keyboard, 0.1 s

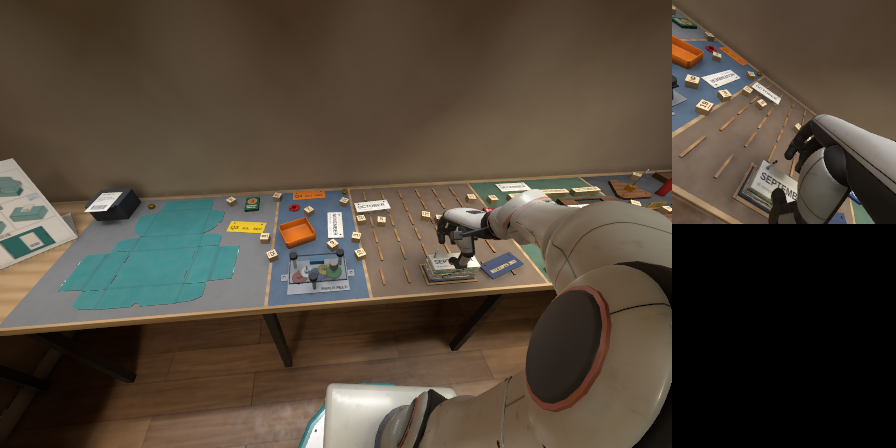R 322 564 468, 0 100 0, -7 0 100, 33, tips 20 29 162, 22 105 163, 9 61 102, -14 58 89, -31 56 80. Base. Camera 1433, 0 69 72, 100 0 0

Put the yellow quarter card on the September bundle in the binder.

> a20 r6 w6 ring 0 -1 2 little 1 0 1
